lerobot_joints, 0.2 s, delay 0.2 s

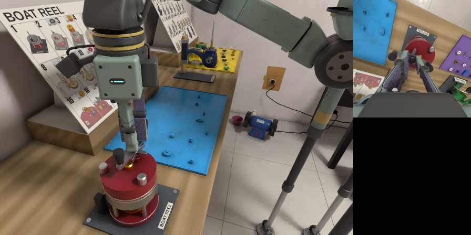R joints 23 112 -84 95 -68 94 69, 676 239 164, 0 0 -100, -10 100 0, 16. Torso joints 617. Camera 586 512 387, 5 -84 -55, -100 -6 1
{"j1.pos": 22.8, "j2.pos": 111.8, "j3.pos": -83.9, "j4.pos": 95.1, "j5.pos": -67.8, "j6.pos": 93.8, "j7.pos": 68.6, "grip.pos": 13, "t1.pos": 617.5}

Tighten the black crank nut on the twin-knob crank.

{"j1.pos": 22.7, "j2.pos": 111.1, "j3.pos": -83.5, "j4.pos": 95.0, "j5.pos": -68.3, "j6.pos": 94.3, "j7.pos": 120.0, "grip.pos": 0, "t1.pos": 618.2}
